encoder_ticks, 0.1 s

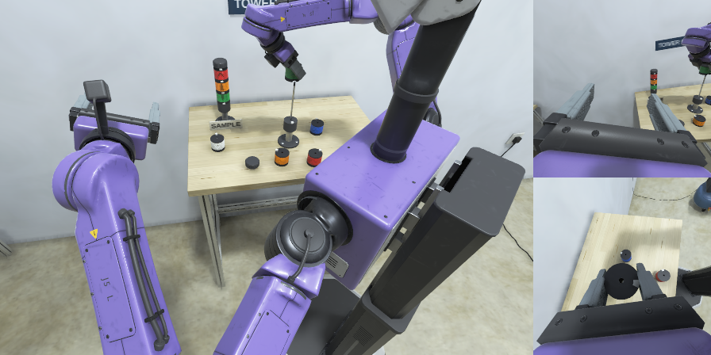R joints 149 14 43 87 67 147 86, 461 -219 1136, -17 -62 -76, -96 27 0, 50. L joints 108 113 110 131 -39 -44 155, 423 328 1259, 83 -56 -7, -54 -77 -34, 94. Torso joints 689. Base. Camera -63 479 1541, 46 -52 -72, -72 -69 3
3740,2209,2536,3043,2813,3716,3024,50,3275,3333,3305,3533,1604,1549,3817,94,689,0,0,2048

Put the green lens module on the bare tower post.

3740,2231,2541,3071,2810,3709,3047,34,3274,3333,3305,3533,1603,1549,3818,94,689,0,0,2048
